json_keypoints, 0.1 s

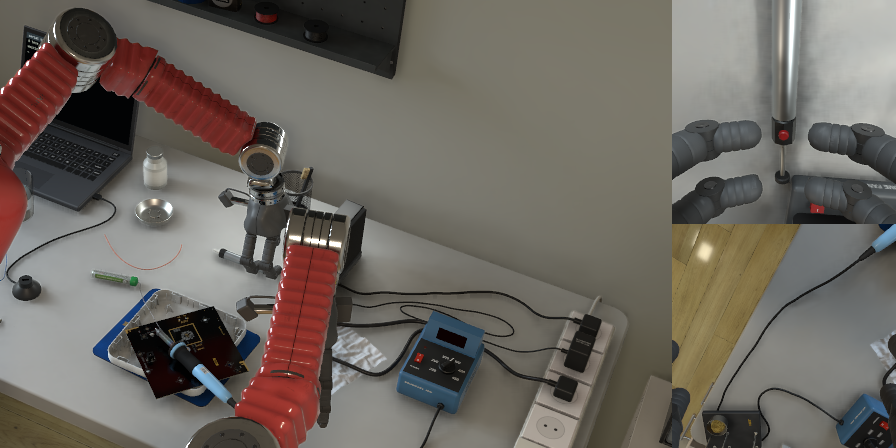R 541 63 236, 0 0 -100, 0 100 0, 126, tips 18 -74 147, 18 74 147, -18 74 147, -18 -74 147. L 551 494 27, 12 -7 -99, 53 85 0, 25, tips 18 21 130, 18 -21 131, -18 -20 131, -18 21 130. Camera 360 -904 1351, 15 74 -65, 99 -13 9
{"right": {"points": [540.8, 63.3, 355.7, 540.6, -9.7, 235.7, 540.6, 136.4, 235.7], "thumb": [18.4, -73.8, 146.7], "index": [18.4, 73.6, 146.7], "middle": [-18.4, 73.6, 146.7], "ring": [-18.4, -73.6, 146.7]}, "left": {"points": [537.4, 502.8, 145.5, 563.1, 513.6, 26.6, 539.4, 475.2, 26.5], "thumb": [18.4, 20.5, 130.4], "index": [18.4, -20.6, 130.8], "middle": [-18.4, -20.5, 130.7], "ring": [-18.4, 20.8, 130.4]}}

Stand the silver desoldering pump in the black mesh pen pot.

{"right": {"points": [540.4, 63.3, 355.8, 540.2, -9.8, 235.8, 540.3, 136.3, 235.9]}, "left": {"points": [536.9, 502.6, 128.8, 562.6, 512.4, 9.9, 539.5, 475.0, 9.9], "thumb": [18.4, 19.1, 130.4], "index": [18.4, -19.7, 130.8], "middle": [-18.4, -19.5, 130.7], "ring": [-18.4, 20.9, 130.3]}}
